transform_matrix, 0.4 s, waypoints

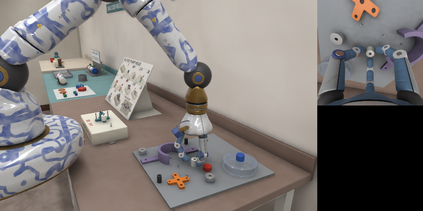R 516 -165 33, 0 0 -100, 16 99 0, 33, tips 0 -25 146, 21 12 146, -21 12 146. Base. Camera 135 -679 411, 43 85 -31, 89 -46 -2
matrix: -0.986 0.165 -0.002 0.516 0.165 0.986 -0.003 -0.165 0.002 -0.003 -1.000 0.033; gripper: 0.033; thumb: 0.000 -0.025 0.146; index: 0.021 0.012 0.146; middle: -0.021 0.012 0.146
base: 0.000 0.000 0.000

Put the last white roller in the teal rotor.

matrix: -0.986 0.165 0.000 0.515 0.165 0.986 -0.003 -0.165 0.000 -0.003 -1.000 0.030; gripper: 0.024; thumb: 0.000 -0.020 0.146; index: 0.017 0.010 0.146; middle: -0.017 0.010 0.146
